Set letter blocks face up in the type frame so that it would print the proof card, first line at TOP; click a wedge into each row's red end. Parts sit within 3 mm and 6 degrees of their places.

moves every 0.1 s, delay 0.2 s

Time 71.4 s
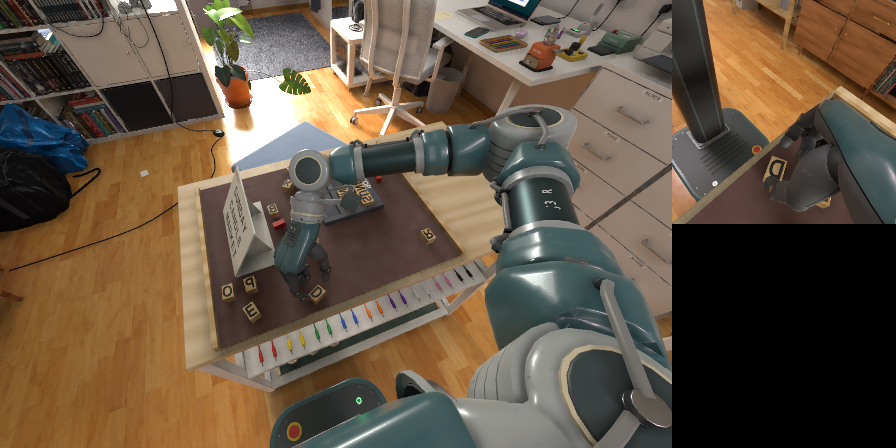C554 R491622299531591472432501427023t515520624i515573625m506544574r490540566l478539560e568560325

R498516499499500500500
R499519499
R499515499t500502500i500498500
R500509499t500504500i500496500
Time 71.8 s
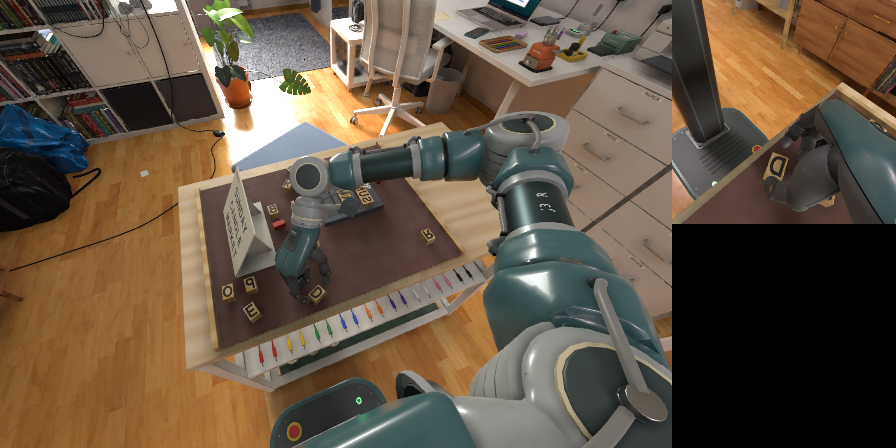C554 R491627299531591471432500427023t515520624i515573625m506544574r490540566l478539560e567564325

R499504499i500496500
Rt500503500i500496500
Rt500503500i500496500
R500496499i500496500
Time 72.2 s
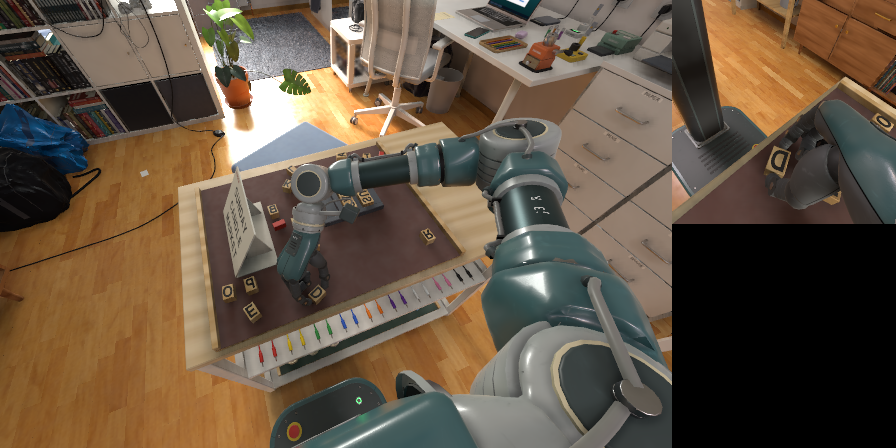C554 R491630299531591471432500427018t515524624i516570625m506544574r490540566l478539560e567565325

R500491499t500503500
R500484499i500496499
R500480499500501500500t501508498i501491497m500500497r500501498l501500498e505489500
R500483504500506500500t501513497i502486496r500500497e510489498
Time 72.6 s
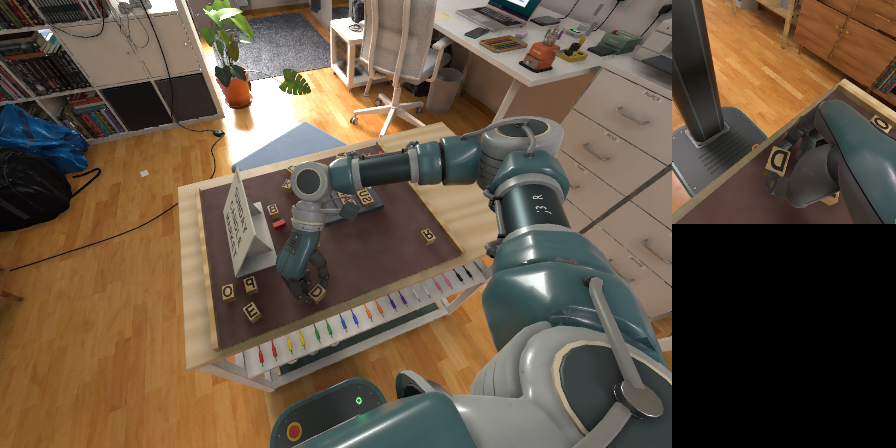C554 R491628299531591471432500427015t515525624i515568626m506544574r490540566l478539560e567564325

R502490510500514500500m500500497l501500497e519493493
R505493520500527500500t501514497m500500497r500500497e531495486
R507494527500537500500i501488497m500500497r500500497l501500498e542494479
R508494531500542500500m500500497l500500498e544494475
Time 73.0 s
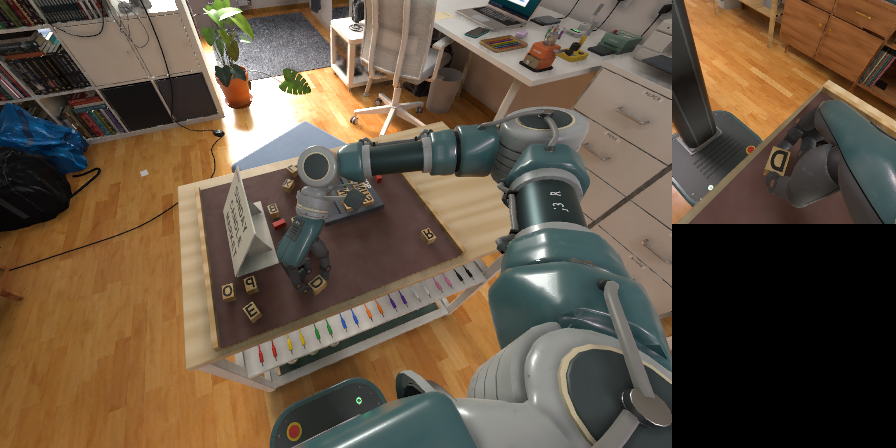C554 R492621303524591466419500442014t515526624i516566625m506544570r490540563l479539557e575560322

R508494531501543500500m500500497r500500497l500500498e541494473
R508495530501543500500e538493472
R508496529500543500500m500500497r500501497l500501498e534494472
R508497529500543500500e527493475
